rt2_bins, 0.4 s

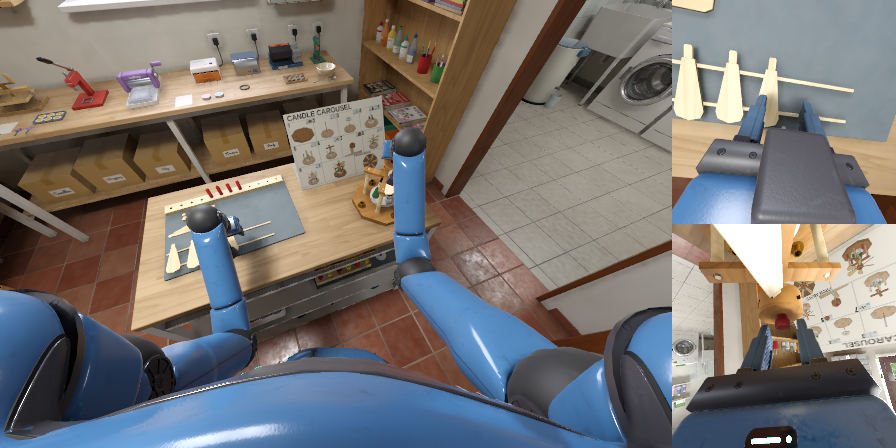R 732 -177 1018, 72 -8 -69, 11 99 0, 36. L 510 369 849, 39 15 -91, 40 -92 2, 48. Base. Camera 103 2 1498, 58 2 -82, 3 -100 0

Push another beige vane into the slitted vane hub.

0 128 128 128 128 128 128 157 125 143 122 129 129 130 125 128 128 128
